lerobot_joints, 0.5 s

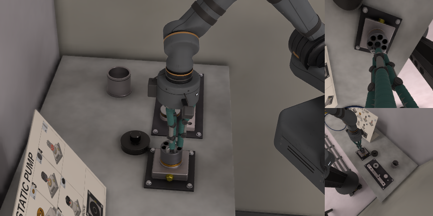R joints -9 -70 31 109 -10 47 38, 279 376 968, -2 1 -100, 45 -89 -2, 10. Torso joints 811. Camera -591 926 1880, 68 -40 -62, -49 -87 3
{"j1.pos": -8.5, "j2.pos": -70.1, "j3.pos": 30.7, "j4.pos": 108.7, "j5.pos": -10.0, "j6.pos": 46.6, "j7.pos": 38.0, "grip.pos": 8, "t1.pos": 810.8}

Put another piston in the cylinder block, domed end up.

{"j1.pos": -7.8, "j2.pos": -70.8, "j3.pos": 33.5, "j4.pos": 109.4, "j5.pos": -8.5, "j6.pos": 42.4, "j7.pos": 38.8, "grip.pos": 5, "t1.pos": 810.9}
